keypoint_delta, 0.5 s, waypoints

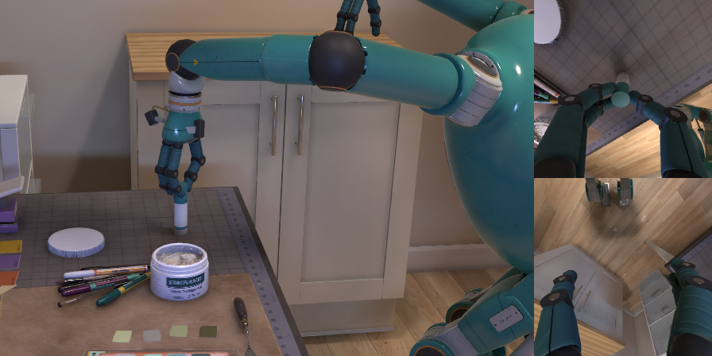R 209 391 1850, 0 100 0, -56 0 -83, 126, tips 0 -75 146, 12 74 147, -12 74 147. L -133 611 1511, -3 100 -3, 56 4 83, 15, tips 0 15 145, 12 -16 146, -12 -16 146. Camera 1465, 1 36 93, 100 -4 0

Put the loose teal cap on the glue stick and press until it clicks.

R500500500 L499508500495500489511501513t500478489i500518493m500518493
